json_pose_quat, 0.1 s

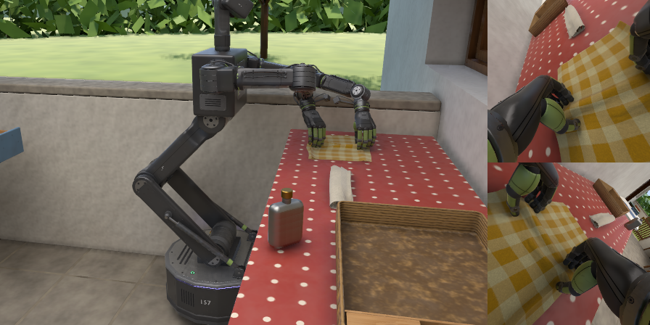R 419 -3 16, 1 -2 -100, 52 -85 2, 36, tips 16 8 125, 21 60 126, 4 59 126, -13 64 121, -28 63 109. L 588 2 16, 0 -3 -100, -20 98 -3, 37, tips 14 -10 124, 21 -62 125, 4 -62 125, -12 -58 122, -28 -69 110. Base. Camera 461 -1816 565, -18 93 -33, 98 19 1
{"right": {"position": [0.419, -0.003, 0.016], "rotation": [0.012, 0.963, 0.270, 0.001], "gripper": 0.036, "thumb": [0.016, 0.008, 0.125], "index": [0.021, 0.060, 0.126], "middle": [0.004, 0.059, 0.126], "ring": [-0.013, 0.064, 0.121], "little": [-0.028, 0.063, 0.109]}, "left": {"position": [0.588, 0.002, 0.016], "rotation": [0.000, -0.099, 0.995, -0.014], "gripper": 0.037, "thumb": [0.014, -0.010, 0.124], "index": [0.021, -0.062, 0.125], "middle": [0.004, -0.062, 0.125], "ring": [-0.012, -0.058, 0.122], "little": [-0.028, -0.069, 0.110]}, "base": [0.000, 0.000, 0.000]}

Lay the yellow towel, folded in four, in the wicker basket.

{"right": {"position": [0.418, -0.008, 0.011], "rotation": [0.019, 0.962, 0.271, 0.000], "gripper": 0.018, "thumb": [0.015, 0.013, 0.125], "index": [0.021, 0.054, 0.126], "middle": [0.004, 0.053, 0.126], "ring": [-0.013, 0.060, 0.121], "little": [-0.028, 0.058, 0.109]}, "left": {"position": [0.586, -0.001, 0.010], "rotation": [-0.002, -0.099, 0.995, -0.015], "gripper": 0.031, "thumb": [0.015, -0.014, 0.124], "index": [0.021, -0.059, 0.125], "middle": [0.004, -0.058, 0.125], "ring": [-0.012, -0.053, 0.122], "little": [-0.028, -0.064, 0.110]}}
